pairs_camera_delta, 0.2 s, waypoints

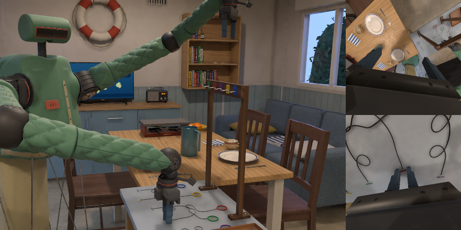R -19 359 1176, -2 99 17, 37 16 -91, 19. L 255 -364 1547, -1 99 17, -46 14 -88, 110. Camera 1322, 1 -99 -17

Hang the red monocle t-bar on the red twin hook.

R: position x=-1 y=-5 z=+0 rotation rx=+0.1 ry=+0.0 rz=+0.1 grip=-9 | L: position x=+0 y=+0 z=+0 rotation rx=+0.0 ry=+0.0 rz=-0.1
